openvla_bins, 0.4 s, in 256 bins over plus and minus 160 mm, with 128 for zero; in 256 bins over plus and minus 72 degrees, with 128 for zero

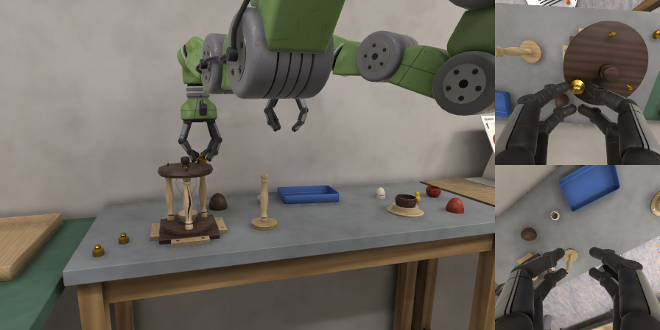R 109 -110 915, 0 98 20, 96 5 -28, 37, tips 18 -27 147, 18 26 147, -18 26 147, -18 -26 147. L -125 -26 865, 1 98 20, -97 6 -24, 24, tips 18 19 147, 18 -20 147, -18 -9 143, -18 9 143. Base. Camera 334, -1 -98 -20

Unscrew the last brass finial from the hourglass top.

128 128 128 128 128 128 75 128 128 128 128 128 128 128 128 128 128 128 128 138 128 125 128 205 143 58 128 130 128 128 127 128 128 121 130 128 135 130 128 128 128
